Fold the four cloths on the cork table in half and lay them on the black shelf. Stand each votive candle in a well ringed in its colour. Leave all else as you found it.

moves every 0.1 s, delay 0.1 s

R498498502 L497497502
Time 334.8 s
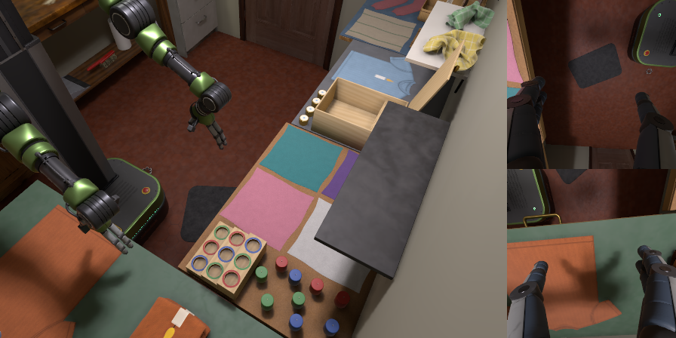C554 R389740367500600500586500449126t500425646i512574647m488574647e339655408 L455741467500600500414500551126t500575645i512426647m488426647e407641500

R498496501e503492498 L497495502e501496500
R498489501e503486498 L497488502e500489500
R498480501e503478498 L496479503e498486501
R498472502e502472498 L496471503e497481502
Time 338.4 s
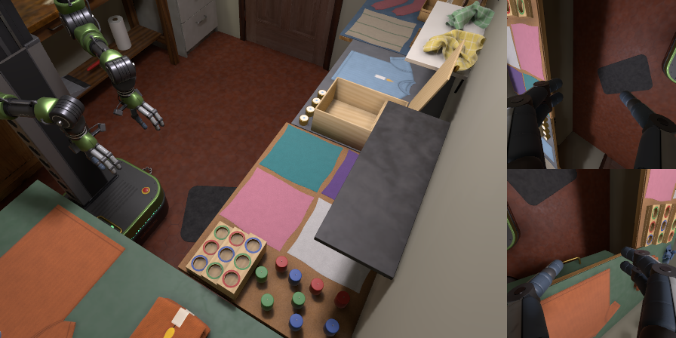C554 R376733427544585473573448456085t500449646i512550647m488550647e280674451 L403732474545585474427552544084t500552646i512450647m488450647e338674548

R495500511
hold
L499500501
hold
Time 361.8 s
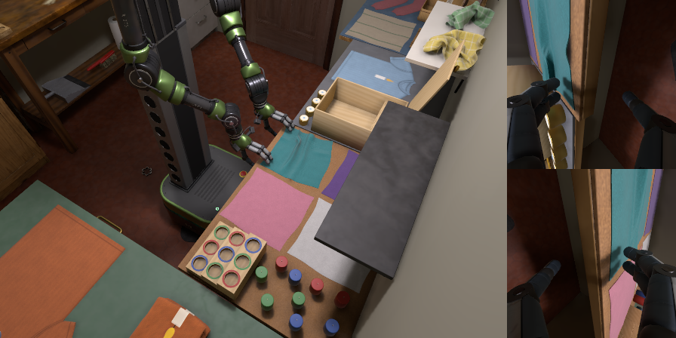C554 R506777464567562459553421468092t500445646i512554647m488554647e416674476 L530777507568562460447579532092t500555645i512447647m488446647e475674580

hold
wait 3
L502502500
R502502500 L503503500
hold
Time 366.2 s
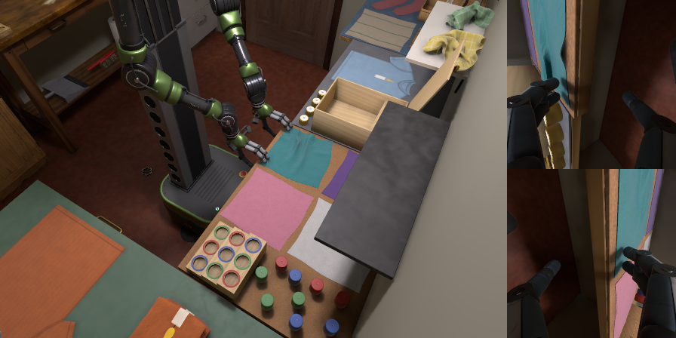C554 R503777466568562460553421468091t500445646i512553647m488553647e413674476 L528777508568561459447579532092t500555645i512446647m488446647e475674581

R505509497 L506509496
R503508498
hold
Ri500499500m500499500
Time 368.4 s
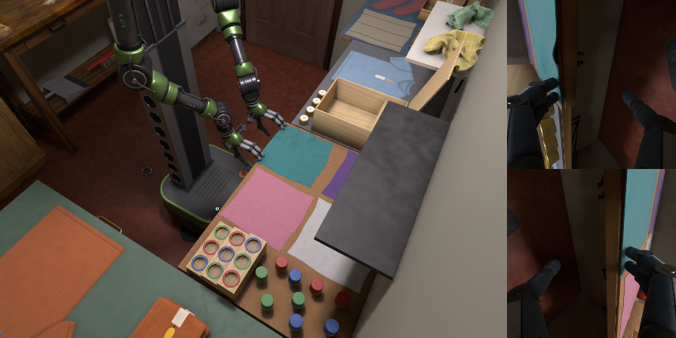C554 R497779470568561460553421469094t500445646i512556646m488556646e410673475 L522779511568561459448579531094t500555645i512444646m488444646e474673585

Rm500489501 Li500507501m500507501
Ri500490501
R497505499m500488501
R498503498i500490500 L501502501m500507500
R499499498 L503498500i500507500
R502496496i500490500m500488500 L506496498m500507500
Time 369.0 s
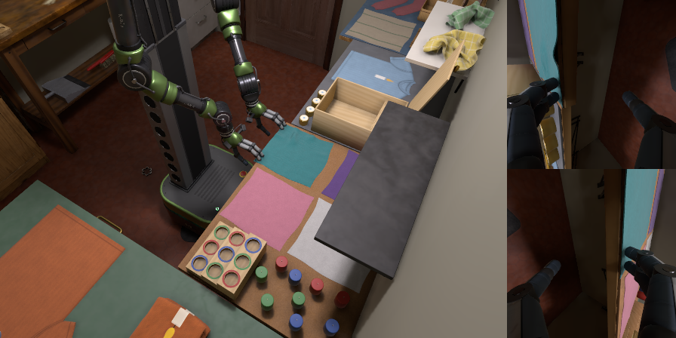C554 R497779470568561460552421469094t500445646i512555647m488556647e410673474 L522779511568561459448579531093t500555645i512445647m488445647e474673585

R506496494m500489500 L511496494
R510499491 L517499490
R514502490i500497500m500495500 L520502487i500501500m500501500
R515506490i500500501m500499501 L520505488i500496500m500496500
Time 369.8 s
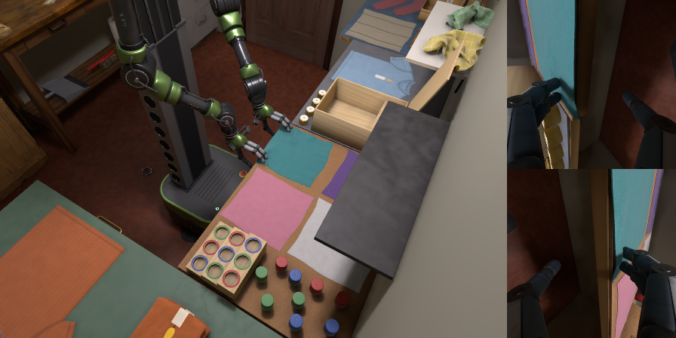C554 R502778466568561460553421469088t500445646i512550647m488549647e413674476 L529778507568561459447579532091t500555645i512447647m488447647e475674580

R499505500 L498504502i500499500
R496504502i500501500m500500501 L493504504
R492504505m500500501 L488503508
R488503507 L485503510i500501500
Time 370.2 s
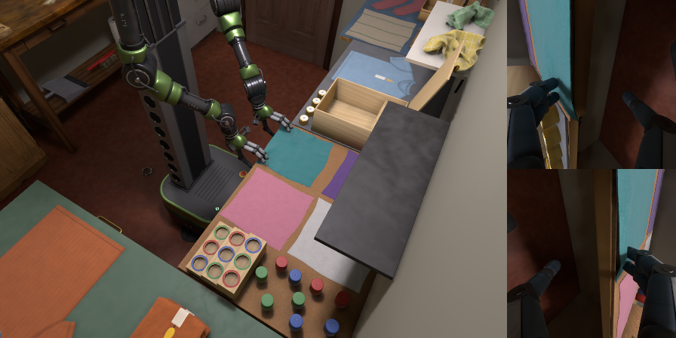C554 R502779467568561460553421469092t500445646i512554647m488554647e413674476 L528779508568561459448579532094t500555645i512445647m488444646e475674580

R487503507 L484502511i500502500
R488503506i500498500 L487502509m500503500
Rm500496500 L493502505i500503500
Ri500497500 Lm500504500
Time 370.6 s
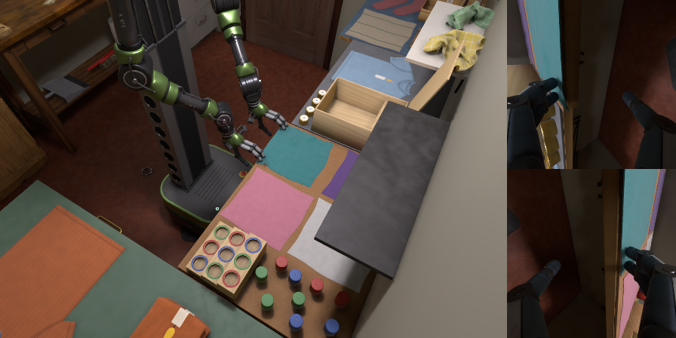C554 R498779469568562460553421468094t500445646i512556647m488556647e410673475 L523779511568561459447579532094t500555645i512444646m488444646e474673584

Ri500497500m500495500 L501503500i500503500
Ri500496500
Rm500495500 Li500503501m500503501
Rm500495500
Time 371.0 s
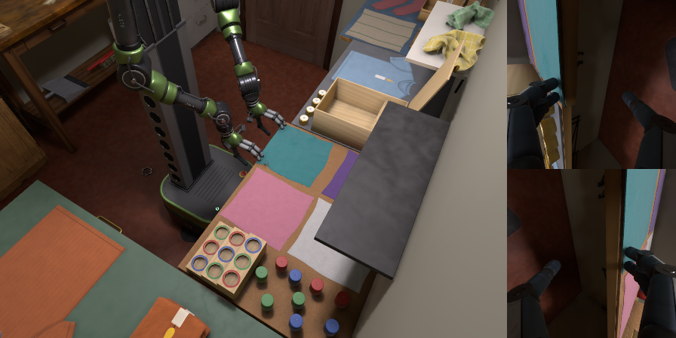C554 R497779469568562460553421468093t500445646i512555646m488555647e410673475 L522779512568561459448579532093t500555645i512445646m488445646e474673585

hold
Ri500496500m500494500 Li500504501
R500499499 L502499499
R500494499 L502494499m500504500
R501491499i500496501 L502491499
R503489498i500500501m500498501 L503489498i500501500m500501500
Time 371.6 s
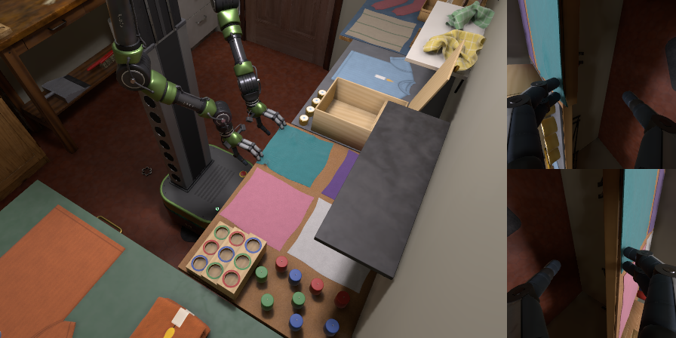C554 R497778470568562460553421468090t500445646i512553646m488552646e409673474 L522778512568561459448579532091t500555645i512447647m488447647e474673586

R507492496i500502500m500502500 L507492496i500498499m500498500
R511495493m500504500 L512495494
R515499491 L515499491
R517502490i500501500 L517502490
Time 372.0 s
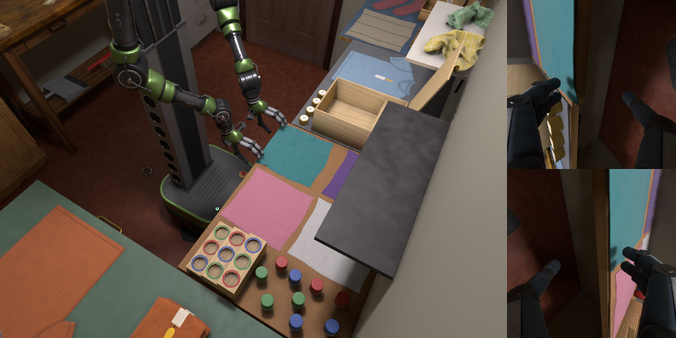C554 R498774469568562460553421468090t500445646i512553647m488551647e407673475 L523774511568561459447579532091t500555645i512447647m488447647e473673587

R514503492 L513503492
L509503495m500499500
hold
hold
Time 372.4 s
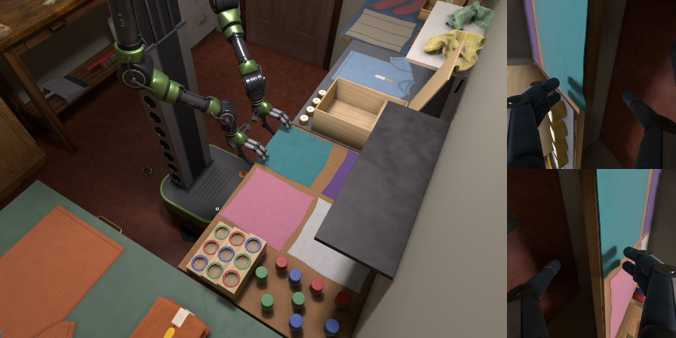C554 R502774466568562460553422468092t500445646i512554647m488553647e410673476 L527774508568561459447579532092t500555645i512446646m488447647e474673584

R501502499
hold
R502504498 L501504499
R502506498 L501507499
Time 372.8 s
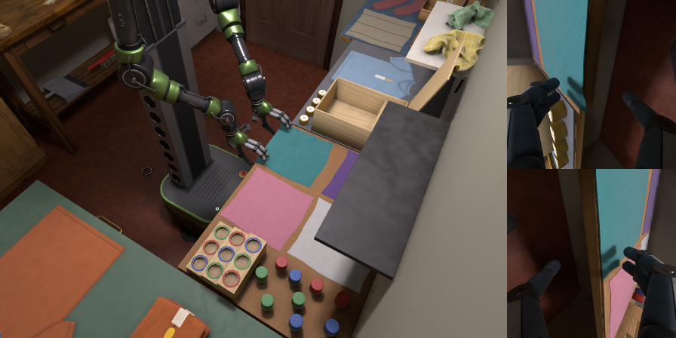C554 R502774466568562460553421468092t500445646i512554647m488554647e411673476 L527774508568561459447579532092t500555645i512446646m488446647e474673584

R503509498 L501510498
R503512498 L502512498
R503514498 L502513498
R504514498 L502513498
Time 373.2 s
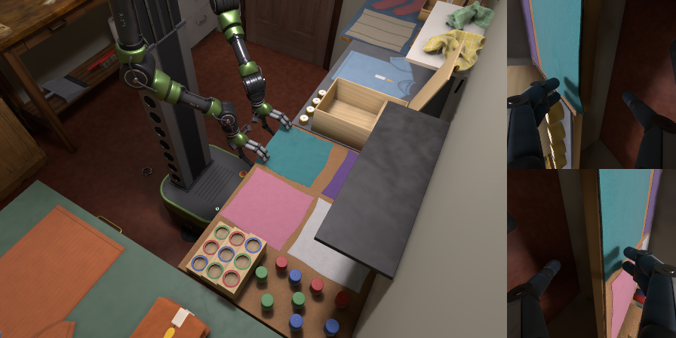C554 R503776466568562460553421468092t500445646i512554647m488554647e412674476 L527776508568561459448579532092t500555645i512446646m488446647e474674582

R504512498 L502512499
R503509498
hold
Lm500502500
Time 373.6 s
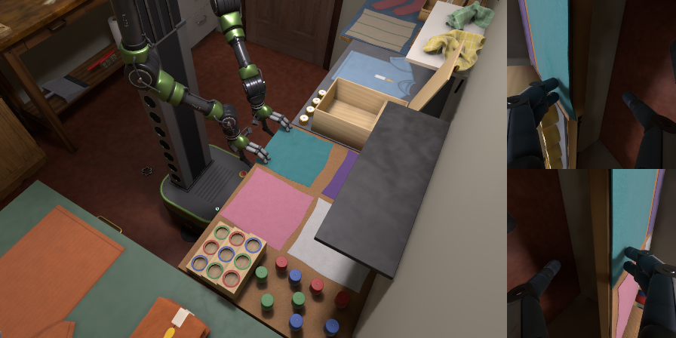C554 R504779466568561460553421469093t500445646i512555646m488555646e415674476 L527779508568561459448579531094t500555645i512445646m488444646e476674580

L502504499i500502501m500503500
Ri500497501m500497501 Lm500504500
Ri500496501 Li500503501
R501504499m500496501 L501504500m500505501
R500504499i500495501 Li500504501
R499504500m500495501 L500504501m500506501
R498504500i500494501 L499504501i500505501
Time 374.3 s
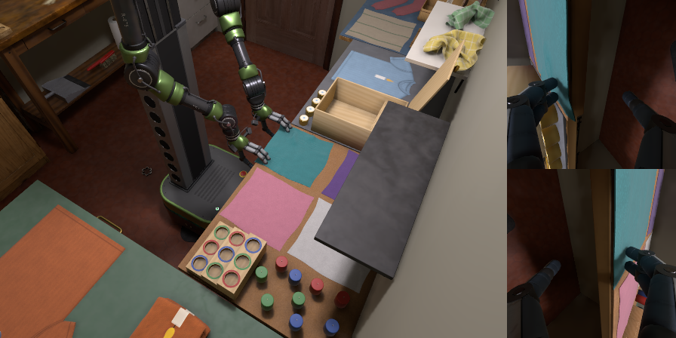C554 R503779466568561460552421469094t500445646i512557646m488556646e415674476 L527779508568561459448579531095t500555645i512444646m488443646e476674580

R498505501m500494501 L499504501m500507501
R497505501i500493501 L498504502m500508501
R496504501i500492501m500493501 L498504502i500507500m500509501
R495504502500500501500i500491501m500492501 L498504502
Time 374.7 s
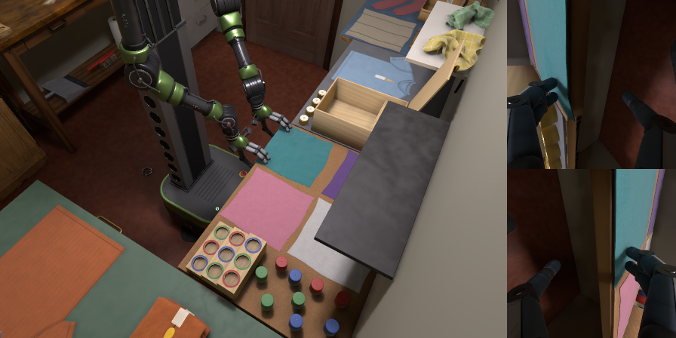C554 R503779466568561460552421468095t500445646i512557646m488557646e415674476 L527779508568561459448579531095t500555645i512443647m488443646e475674580

R495505502m500491501 L498504503m500510501
R495505502i500490501m500491501 L497504503i500508501
R495505501m500490501 Lm500511501
R494505501i500489501 L497505503i500508501
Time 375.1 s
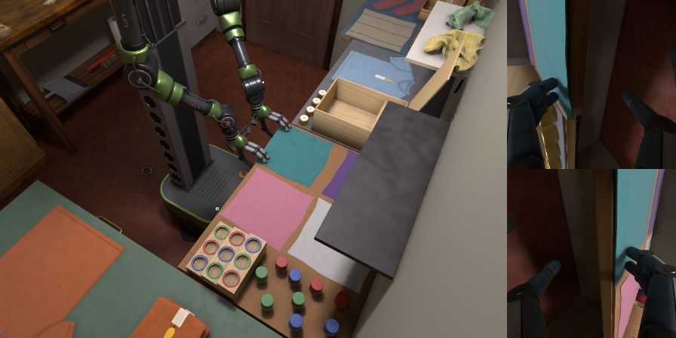C554 R502779467568561460552421468095t500445646i512557646m488557646e414674476 L526779508568561459448579531094t500555645i512444646m488443646e475674581

R494505501m500489501 L498505504i500509501m500512501
R494505501i500488501 L497504504
R494505501m500488501 L497504504m500513501
R493505501i500487501 L497505504i500509501
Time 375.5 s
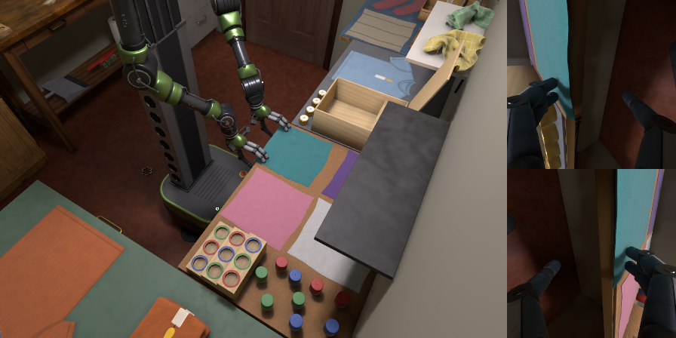C554 R502779467568561460552421469095t500445646i512557647m488557646e414674476 L526779508568561459448579531094t500555645i512444646m488444646e475674581

R493505502m500488501 L497505504i500509500m500513501
R493505502i500486501m500487501 L497505504i500510500
Ri500486501 L497504504m500514501
R494505501i500486500 L497504504i500510501
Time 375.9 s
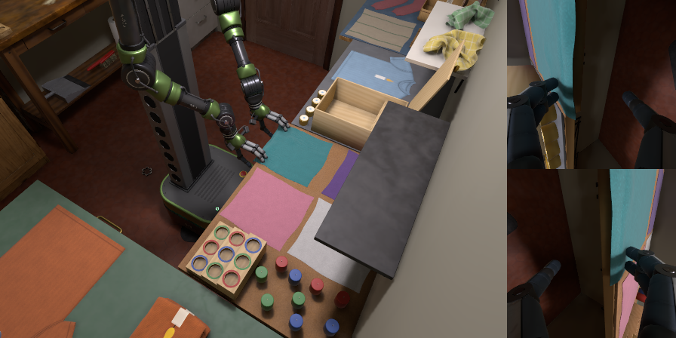C554 R500779468568561460552421469094t500445646i512556647m488556647e413674475 L525779509568561459448580531094t500555645i512445646m488444646e475674582

R493505501i500485500m500486500 L497505505m500514501
R493505501 L497505505m500514501
R493506501 L497505505
R492506501i500486500
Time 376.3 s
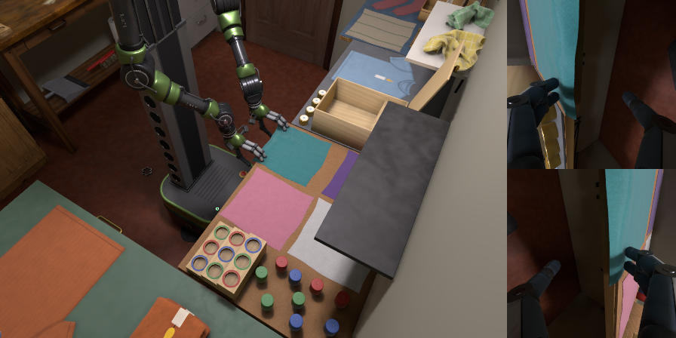C554 R500779469569561460552420469093t500445646i512555646m488555647e412674475 L524779509568561459448580531093t500555645i512446647m488445647e475674583

R492506501i500486500 L497505505501499501500m500515500
R492505501
R493505501 L497504505
Rm500487501 L498505504
